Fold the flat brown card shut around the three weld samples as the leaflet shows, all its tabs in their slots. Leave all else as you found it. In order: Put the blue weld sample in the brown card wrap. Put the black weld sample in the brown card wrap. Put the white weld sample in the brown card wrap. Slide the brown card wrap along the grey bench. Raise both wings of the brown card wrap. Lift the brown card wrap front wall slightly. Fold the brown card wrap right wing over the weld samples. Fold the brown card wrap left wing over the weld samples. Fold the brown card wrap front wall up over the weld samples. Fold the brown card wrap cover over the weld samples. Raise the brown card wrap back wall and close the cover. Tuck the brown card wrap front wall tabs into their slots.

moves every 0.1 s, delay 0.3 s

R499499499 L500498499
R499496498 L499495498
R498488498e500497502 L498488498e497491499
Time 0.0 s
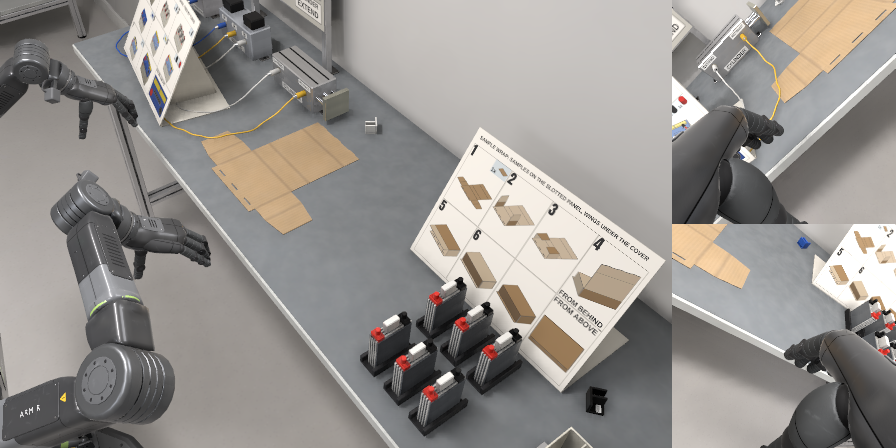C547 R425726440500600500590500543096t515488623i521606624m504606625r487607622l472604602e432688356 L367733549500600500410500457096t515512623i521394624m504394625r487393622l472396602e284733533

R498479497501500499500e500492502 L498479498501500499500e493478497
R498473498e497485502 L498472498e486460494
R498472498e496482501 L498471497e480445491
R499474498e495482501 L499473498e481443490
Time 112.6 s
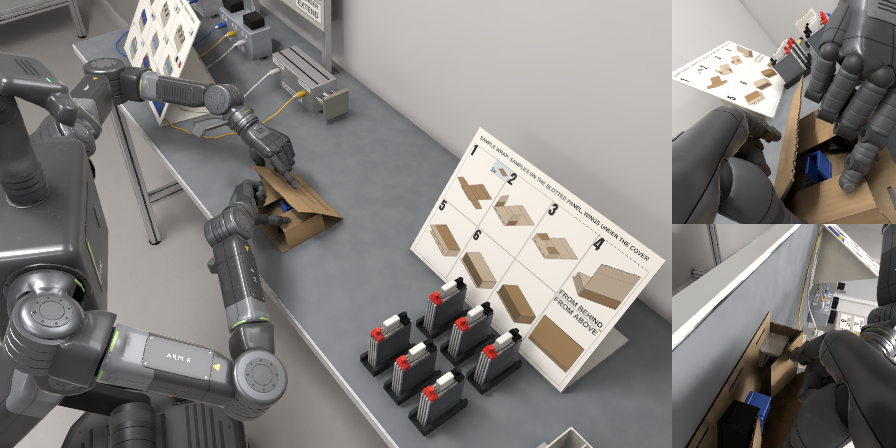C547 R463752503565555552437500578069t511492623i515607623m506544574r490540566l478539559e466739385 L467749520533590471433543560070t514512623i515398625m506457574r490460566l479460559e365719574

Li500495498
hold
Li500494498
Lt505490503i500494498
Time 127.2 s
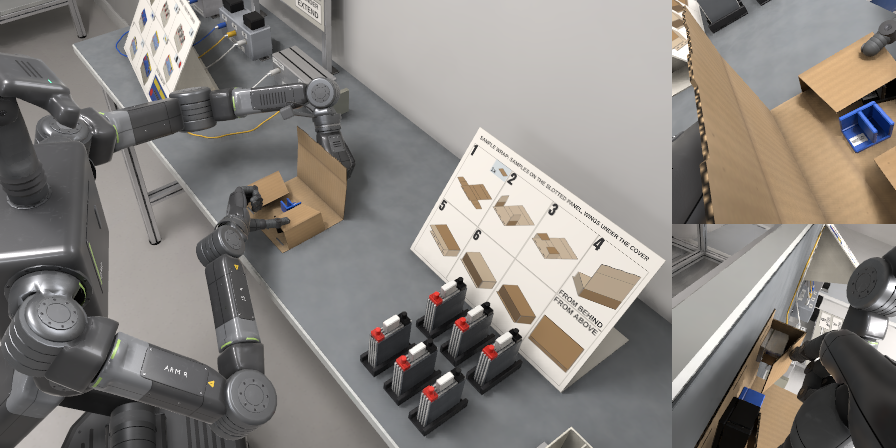C547 R463753503573536559437500578069t512492622i515608623m506544574r490540566l478539559e460748382 L491760526476597490447496584071t515512623i514396624m506457574r490460566l479460559e417725555

L497492497i504493497
L497491496i505493497
L496490495
L494489494500500500500i506493497
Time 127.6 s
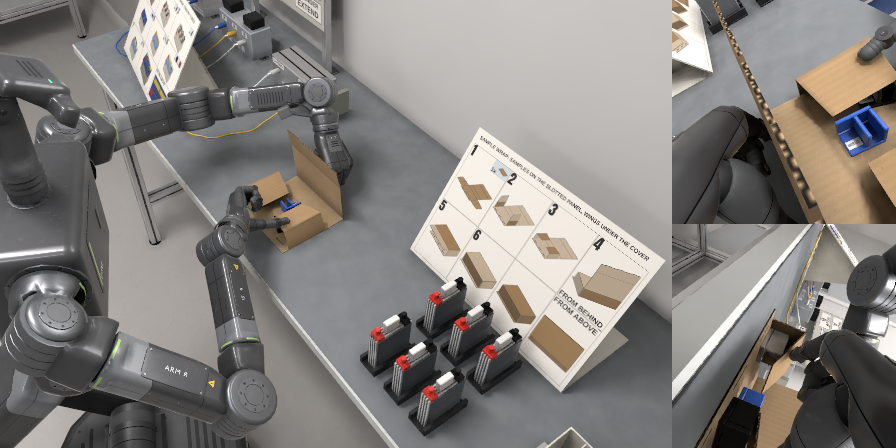C547 R463753503573536559437500578069t512492622i515608623m506544574r490540566l478539559e460748382 L490759525476597490446496584072t515512623i512395623m506457574r490460566l479460559e416725556

L493489494i507492497
L495493495
L497497496i508493497
Li506495498
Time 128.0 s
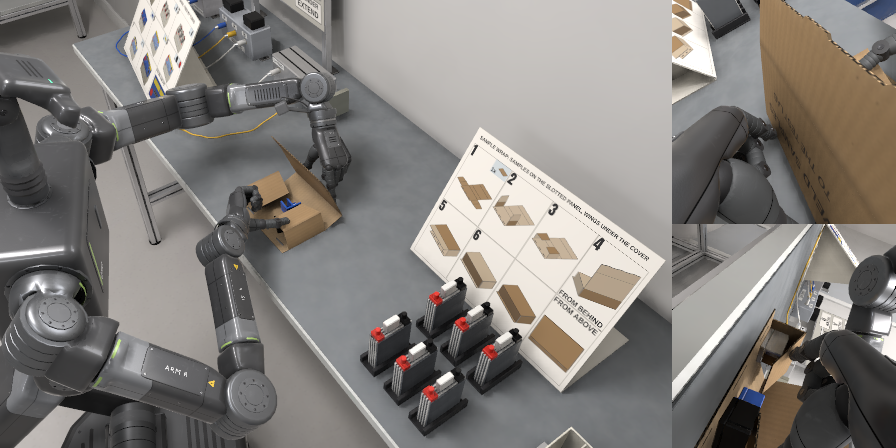C547 R463753503573536558437500578069t512492622i515608623m506544574r490540566l478539559e460748382 L489755524477597490445495583073t515512623i513393623m506457574r490460566l479460559e414724557

Li504496498
Li502497498
Li502498498
Li501498498
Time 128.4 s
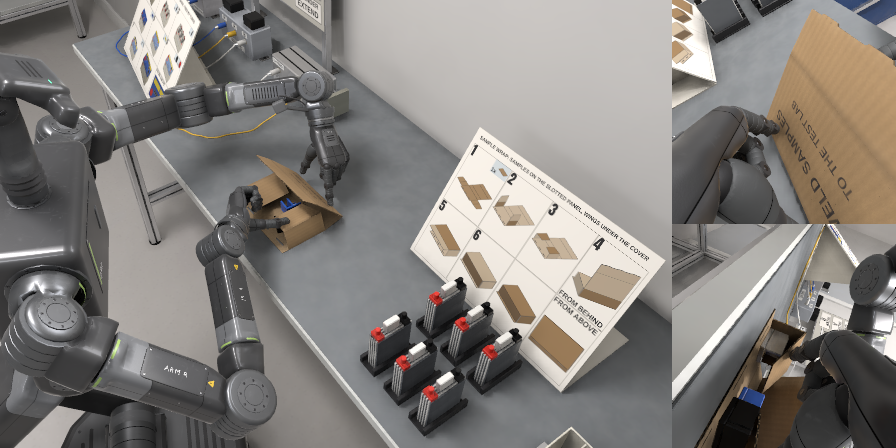C547 R463753503573536559437500578069t512492622i515608623m506544574r490540566l478539559e460748382 L488754523477597490445496583074t515512623i518390622m506457574r490460566l479460559e414724557

hold
Li500498498
Li499498498
Li499498499
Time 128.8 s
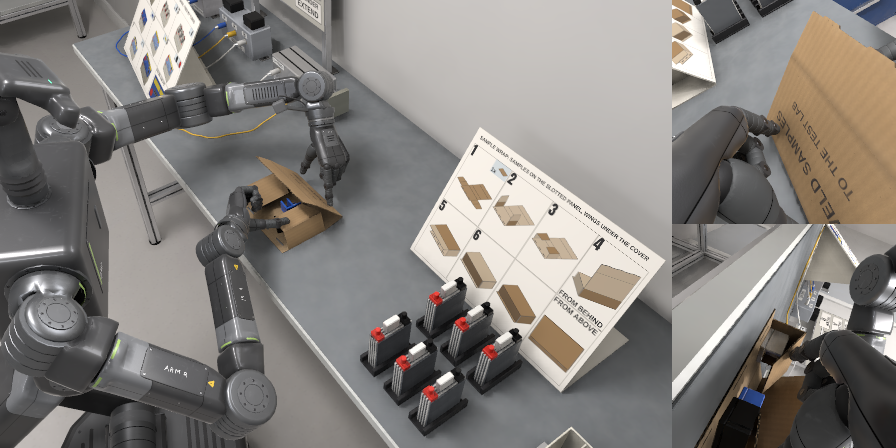C547 R463753503573536559437500578069t512492622i515608623m506544574r490540566l478539559e460748382 L488754523477597490445496584074t515512623i518391623m506457574r490460566l479460559e414724557

hold
Li500498499
Li500499499
hold
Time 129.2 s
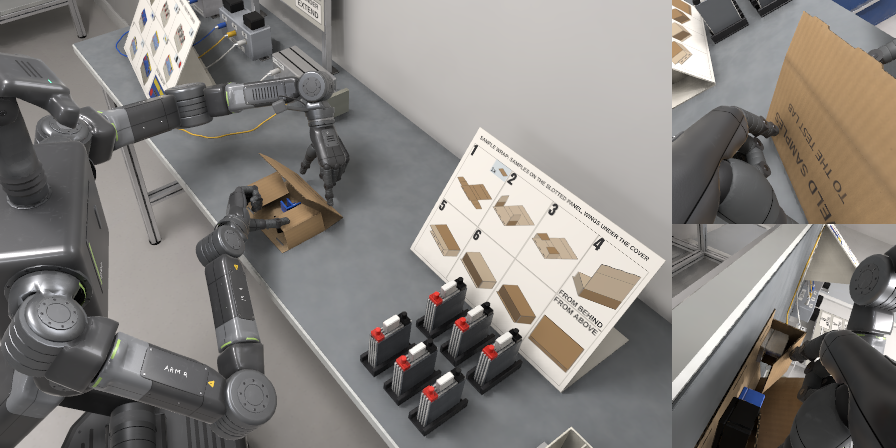C547 R463753503573536559437500578069t512492622i515608623m506544574r490540566l478539559e460748382 L488754523477597490445496584074t515512623i516391623m506457574r490460566l479460559e415724557

Li501499499
Ri508503499
hold
hold
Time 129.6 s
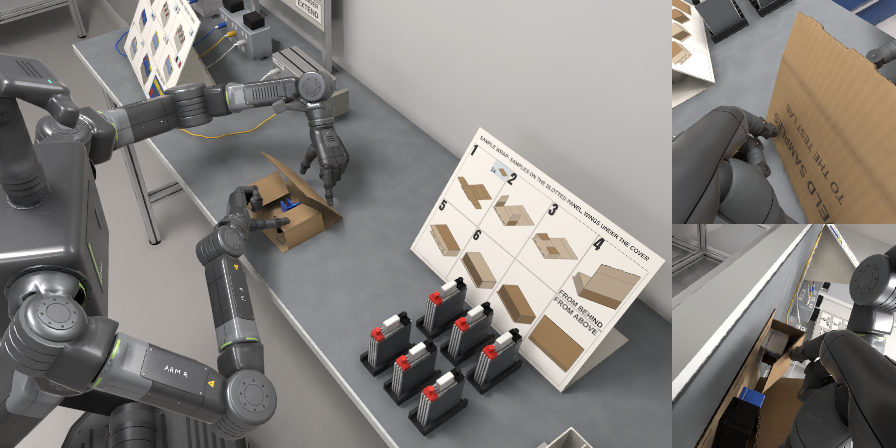C547 R463753503573536559437500578069t512492622i515608623m506544574r490540566l478539559e460748382 L488754523477597490446496584073t515512623i515393623m506457574r490460566l479460559e415724557

hold
hold
Li501497498
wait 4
L501501500498503498500i501496498
L502502501496507496500
Ri509503499 L502503502495508495500
L502503502495508494500
L501505501493506491500
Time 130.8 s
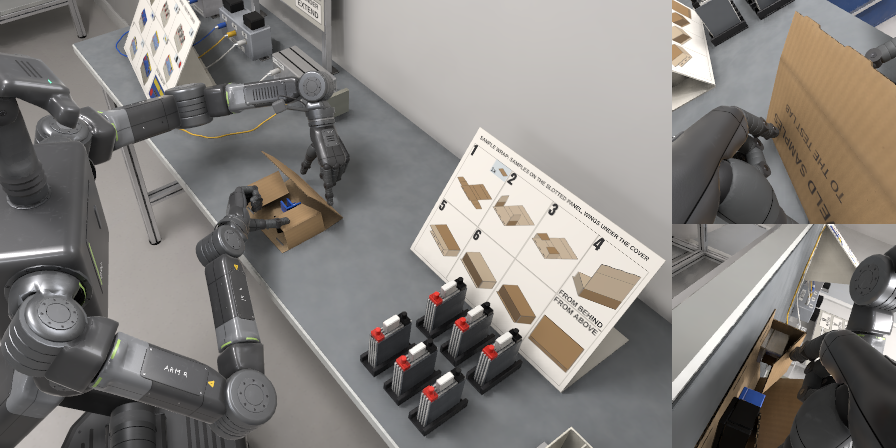C547 R463753503573536559437500578069t512492622i515608623m506544574r490540566l478539559e460748382 L489755523479597488449499586073t515512623i515393623m506457574r490460566l479460559e415724557

L499506501491503489500e486510506
L498505501493499490500
L497503499496497492500
L496501497499494496500
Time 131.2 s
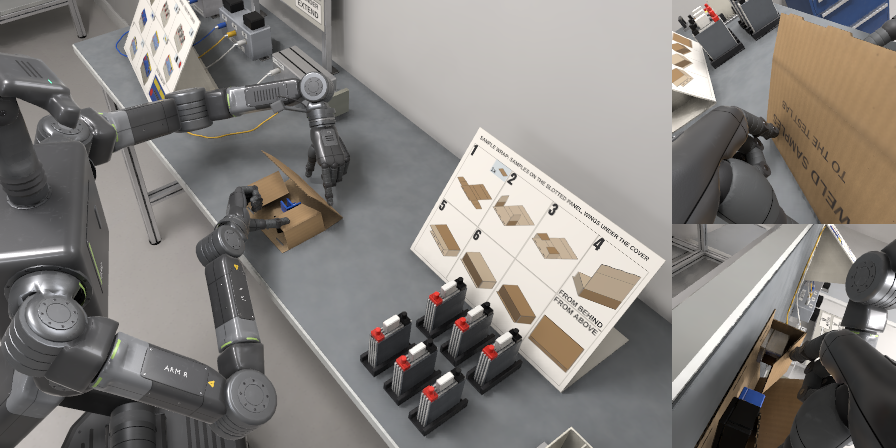C547 R463753503573536559437500578069t512492622i515608623m506544574r490540566l478539559e460748382 L490757524487597481456511589073t515512623i515393623m506457574r490460566l479460559e414726556

L496499497500492499500i502496498
L497499498
L498499498500498500500
hold
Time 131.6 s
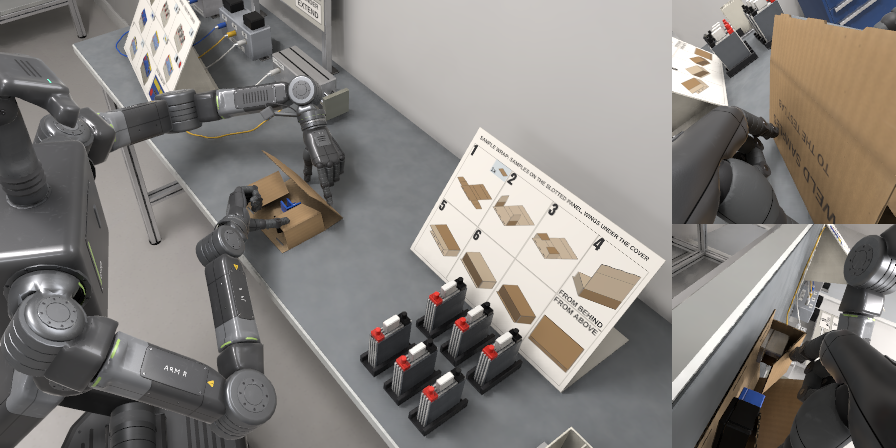C547 R463753503573536559437500578069t512492622i515607623m506544574r490540566l478539559e460748382 L489758524498597476451520585073t514512623i515393623m506457574r490460566l479460559e406730560

Lt503500500
Li501495497
Lt504500500
hold
Lt505500501
hold
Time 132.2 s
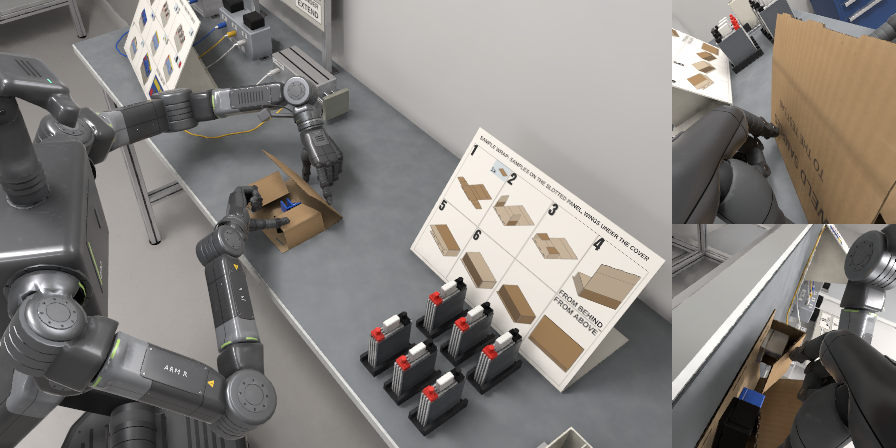C547 R463753503573536559437500578069t512492622i515607623m506544574r490540566l478539559e460748382 L488758524499597476449520584073t513512622i516392623m506457574r490460566l479460559e405730561

Lt506499500
hold
Li500496498
Lt506499500
Lt506498501
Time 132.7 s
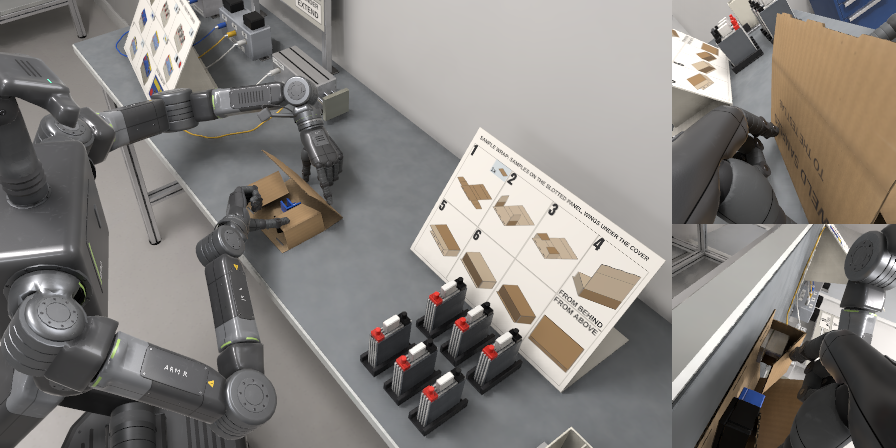C547 R463753503573536559437500578069t512492622i515607623m506544574r490540566l478539559e460748382 L488758524499597476450520584073t514512622i516392623m506457574r490460566l479460559e405730561

Lt507496502
Ri509504498
Rt509500500 Lt507496501
L499500498t507497500
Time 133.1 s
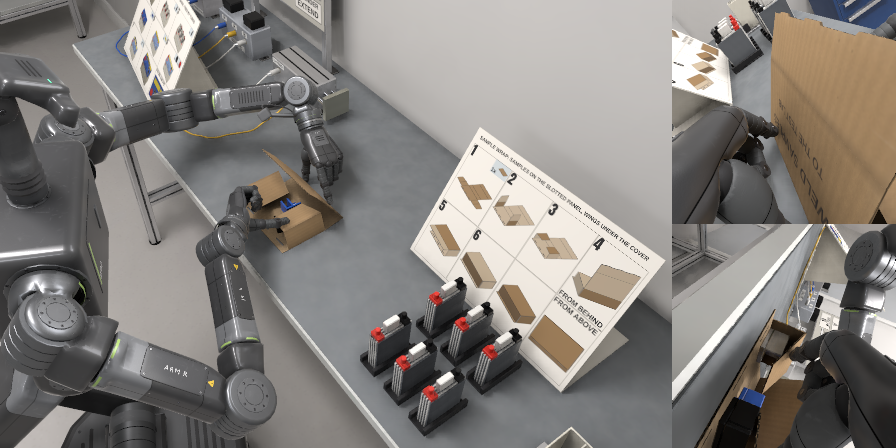C547 R463753503573536559437500578069t512492622i515607623m506544574r490540566l478539559e460748382 L488758524499597476450520584072t514512622i515392623m506457574r490460566l479460559e405730561

hold
Lt508498500i501497498
Lt507498500
Lt506498501
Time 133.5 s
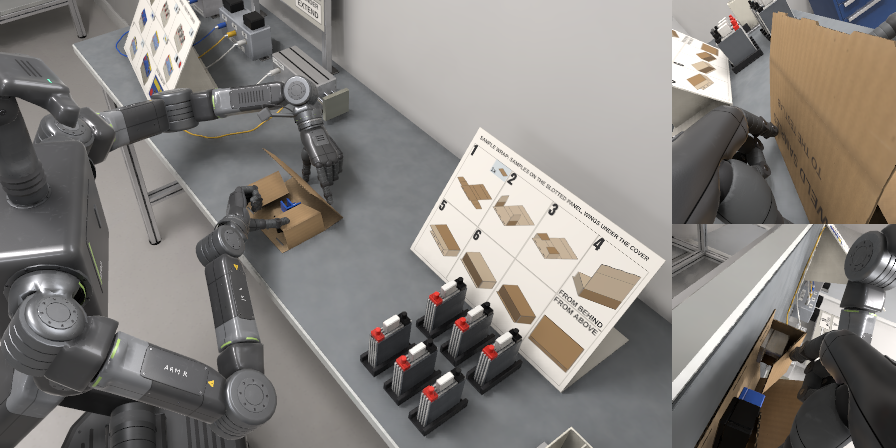C547 R463753503573536559437500578068t512492622i515608623m506544574r490540566l478539559e460748382 L488758524499597476450520584071t515510623i515392623m506457574r490460566l479460559e405730561

Lt507497501
Lt508498501i500498499
hold
hold
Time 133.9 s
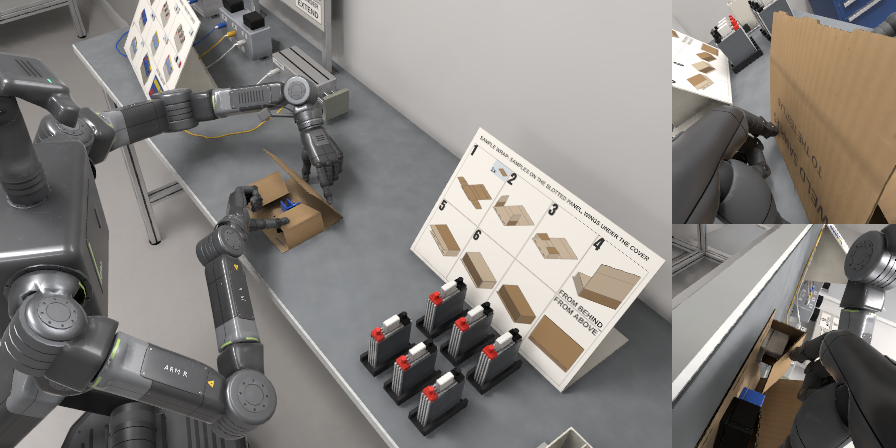C547 R463753503573536559437500578068t512492622i515608623m506544574r490540566l478539559e460748382 L488758524499597476450520584072t515511622i515392623m506457574r490460566l479460559e405730561

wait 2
Ri510504499
Lt507498500
Ri510503499 Lt507497501
hold
Lt506498501
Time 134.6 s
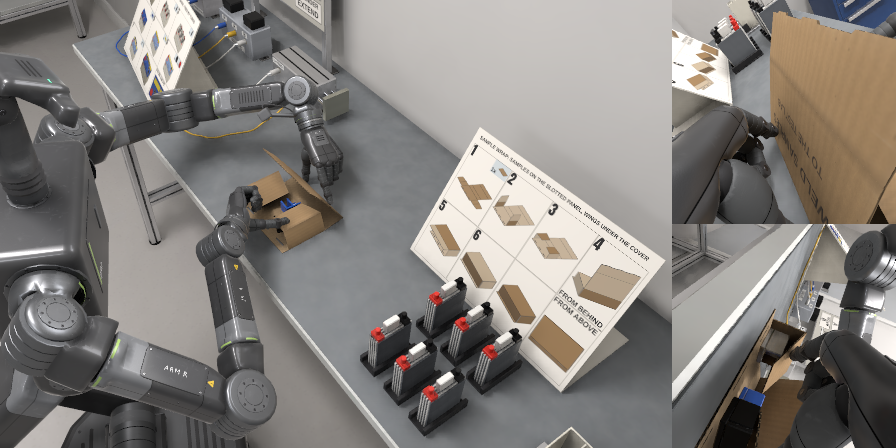C547 R463753503573536559437500578069t512492622i515608623m506544574r490540566l478539559e460748382 L488758524499597476450520584072t515511623i515392623m506457574r490460566l479460559e405730561

L499499498498504500500t505498500
L500498499495508500500
L500497499495507500500
Rt510499501 L498498498496504499500i502498499
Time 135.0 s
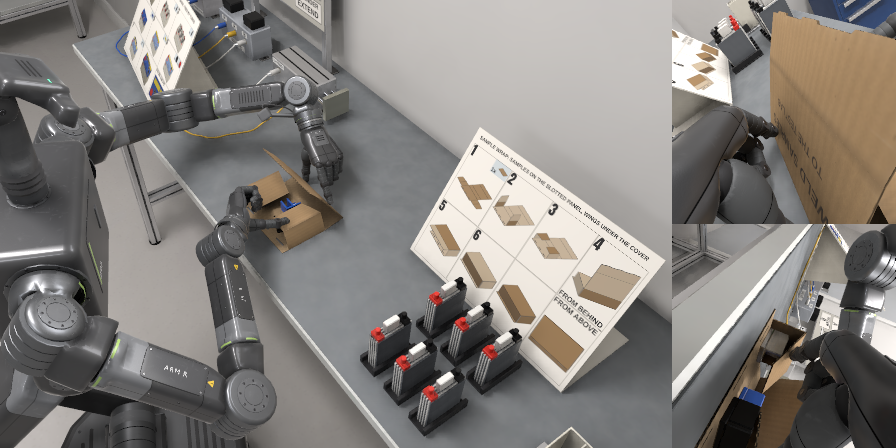C547 R463753503573536559437500578068t512492622i515608623m506544574r490540566l478539559e460748382 L488758524499597476452521585072t515511623i514392623m506457574r490460566l479460559e405730561

L497498498497500499500t501499500
L496498497498497499500
L497498497499495500500
L497498497498495500500
